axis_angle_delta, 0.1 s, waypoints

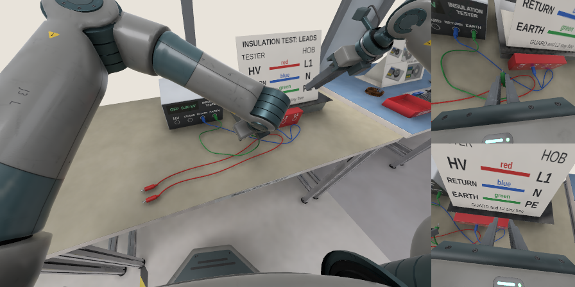R 628 -435 205, 55 11 -83, 20 -98 0, 30. L 527 -183 85, 60 -17 -78, 20 -91 36, 13. Base. Camera 134 -11 453, 68 -7 -73, -10 -99 0

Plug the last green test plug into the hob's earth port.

right position: 0.0 0.0 0.0; rotation: -0.46 0.65 0.61 0.4
left position: -0.2 -7.9 -2.0; rotation: -0.96 -0.29 -0.04 1.9; gripper: 0.0
base: 0.0 0.0 0.0
